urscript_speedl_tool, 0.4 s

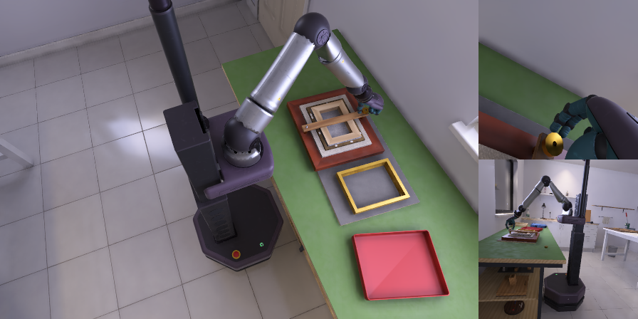R 503 1071 754, -1 100 1, 99 1 12, 35, tips 15 22 125, 24 72 125, 7 73 126, -10 40 66, -21 39 60. Base. Camera 1989, -4 90 44, 100 4 0

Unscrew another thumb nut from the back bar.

speedl(in_tool([0.002, 0.002, -0.001, -0.02, 0.01, 1.33]), a=5)
rq_move(161)
set_thumb([0.000, 0.000, 0.000])
set_index([0.000, 0.000, 0.000])
set_middle([0.000, 0.000, 0.000])
set_ring([0.000, 0.000, 0.000])
set_little([0.000, 0.000, 0.000])
set_base([0.000, 0.000, 0.000])
